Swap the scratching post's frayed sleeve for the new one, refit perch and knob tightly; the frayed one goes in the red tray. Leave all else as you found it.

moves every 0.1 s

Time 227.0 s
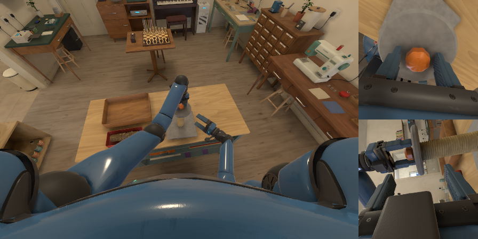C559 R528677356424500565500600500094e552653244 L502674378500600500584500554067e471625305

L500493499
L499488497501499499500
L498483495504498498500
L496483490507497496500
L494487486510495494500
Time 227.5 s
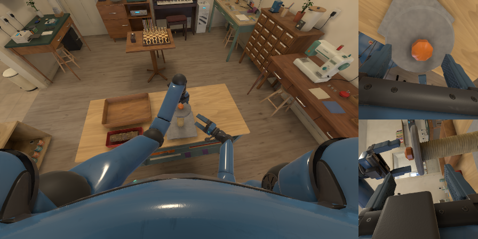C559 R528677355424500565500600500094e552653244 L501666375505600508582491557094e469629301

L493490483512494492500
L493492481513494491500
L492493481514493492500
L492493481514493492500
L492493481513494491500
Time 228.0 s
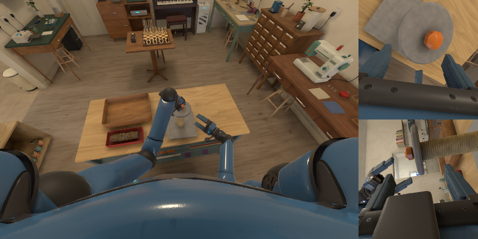C559 R528677356424500564500600500094e552653244 L497661365518592535571463560094e460644281

L492492482513493491500
L492492482514493492500
L493492482513494492500
L494494485510495493500
L495496490507497496500
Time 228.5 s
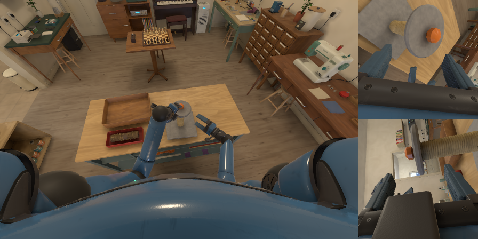C559 R528677356424500564500600500094e552653245 L493658356525578557557441557094e452652260

L497497495504498498500
hold
hold
hold
L500500500
hold
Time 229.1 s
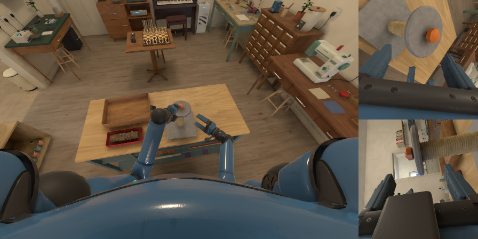C559 R528677356424500565500600500094e552653244 L492657355525577559556439556094e450652257

hold
hold
hold
hold
hold
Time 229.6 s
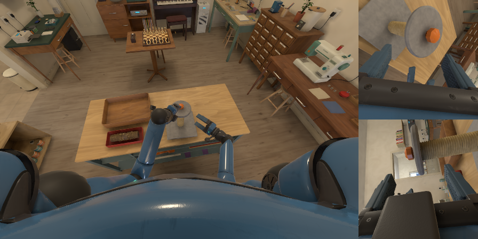C559 R528677356424500565500600500094e552653244 L492657355525577559556439556094e450652257

hold
hold
hold
hold
hold
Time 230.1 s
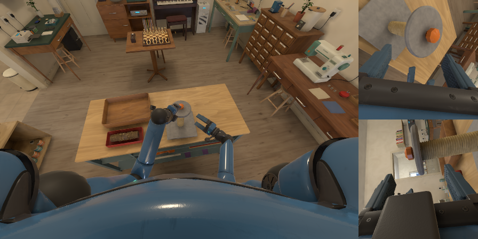C559 R528677356424500565500600500094e552653244 L492657355525577559556439556094e450652257

done
